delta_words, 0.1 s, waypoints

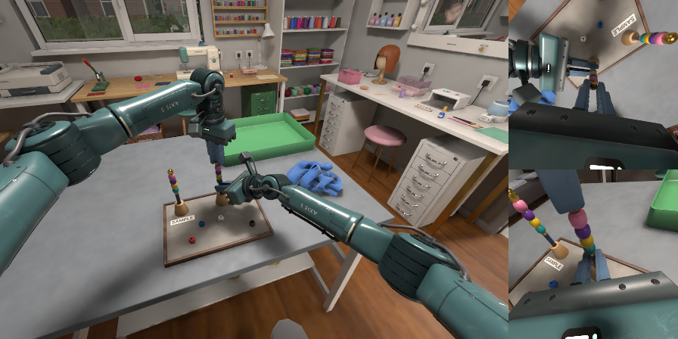R -105 444 494, -76 44 48, 54 0 84, 10. L -106 343 495, 0 100 0, -87 0 49, 14. Base. Camera 524, 0 61 80, 100 0 0

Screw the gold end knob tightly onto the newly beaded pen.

R right 0 tipaway 0 close 10 L up 1 tipaway 1 ccw 7 open 10 B499500500
